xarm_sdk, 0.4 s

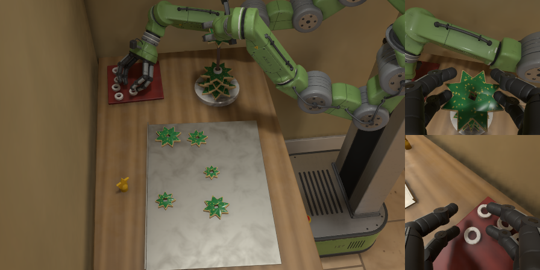R 816 -101 921, 51 57 -65, 74 -67 0, 38, tips 18 -27 147, 18 27 146, -18 27 146, -18 -27 146. L 522 -101 1120, 14 -75 -64, -98 -18 0, 45, tips 18 32 146, 18 -29 146, -18 -38 146, -18 40 146. Base. Camera 720 1025 2013, -8 -62 -78, -99 12 1
right.set_servo_cartesian([816.4, -100.9, 921.3, 180.0, -49.8, 47.9])
right.set_gripper_position(257)
right.move_thumb(18.4, -27.0, 146.8)
right.move_index(18.4, 27.2, 146.5)
right.move_middle(-18.4, 27.0, 146.4)
right.move_ring(-18.4, -27.0, 146.1)
left.set_servo_cartesian([521.9, -100.8, 1120.3, -179.6, -49.9, -79.8])
left.set_gripper_position(302)
left.move_thumb(18.4, 31.5, 145.8)
left.move_index(18.4, -29.3, 145.7)
left.move_middle(-18.4, -37.8, 146.2)
left.move_ring(-18.4, 39.9, 146.4)
base.move(0.0, 0.0, 0.0)

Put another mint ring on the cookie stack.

right.set_servo_cartesian([813.8, -102.0, 898.3, 179.9, -49.8, 48.0])
right.set_gripper_position(255)
right.move_thumb(18.4, -26.3, 146.3)
right.move_index(18.4, 26.6, 146.7)
right.move_middle(-18.4, 27.8, 146.4)
right.move_ring(-18.4, -27.0, 146.0)
left.set_servo_cartesian([521.8, -100.9, 1101.6, -179.7, -49.9, -79.8])
left.set_gripper_position(304)
left.move_thumb(18.4, 31.3, 145.8)
left.move_index(18.4, -29.2, 145.8)
left.move_middle(-18.4, -31.4, 145.5)
left.move_ring(-18.4, 33.6, 145.7)
base.move(0.2, 0.1, 0.0)
